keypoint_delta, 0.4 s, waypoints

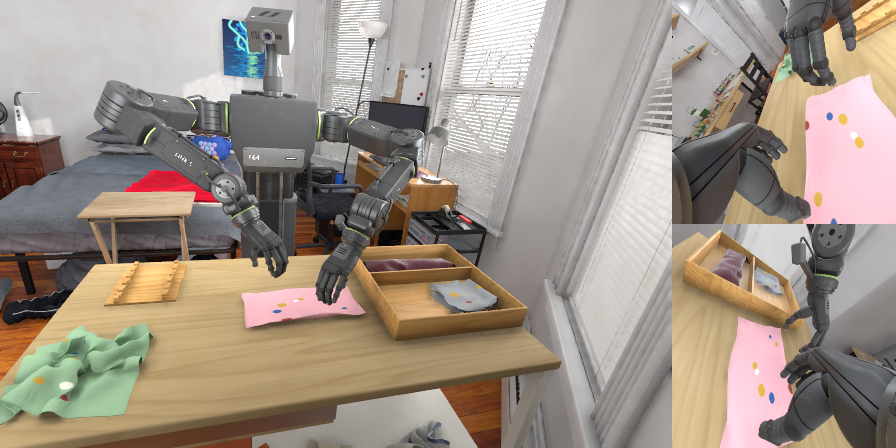R -129 402 706, -2 100 0, 93 2 -36, 56, tips 13 5 104, 18 73 105, 3 74 105, -11 74 102, -23 74 92. L 28 425 658, 2 100 1, 64 -2 77, 60, tips 12 -3 105, 18 -75 106, 3 -75 105, -10 -76 102, -23 -77 91. Base. Camera 499, 3 37 93, 100 -8 0

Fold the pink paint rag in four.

R538502532495501460512499540t500500500i500500500m500500500r500500500l500501500 L456525495517501462477498533t500500500i500500500m500500500r500500500l500500500
